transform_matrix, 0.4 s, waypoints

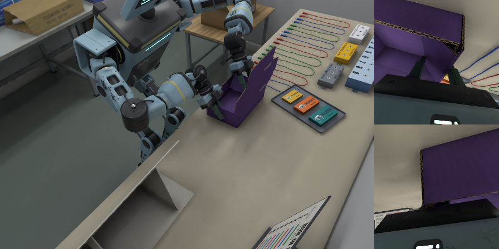R 563 -69 33, 61 0 -79, 0 100 0, 11. L 570 142 56, 51 -18 -84, 9 98 -16, 52. Base. Camera 1027 -837 913, -46 53 -72, 80 60 -7
right matrix: -0.790 -0.001 0.613 0.563 -0.001 1.000 0.001 -0.069 -0.613 0.000 -0.790 0.033; gripper: 0.011
left matrix: -0.857 0.094 0.507 0.570 0.000 0.983 -0.182 0.142 -0.516 -0.156 -0.842 0.056; gripper: 0.052
base: 0.000 0.000 0.000

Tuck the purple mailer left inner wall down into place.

right matrix: -0.777 0.004 0.629 0.563 0.000 1.000 -0.006 -0.070 -0.629 -0.005 -0.777 0.025
left matrix: -0.825 0.003 0.565 0.573 0.001 1.000 -0.004 0.153 -0.565 -0.003 -0.825 0.040; gripper: 0.026
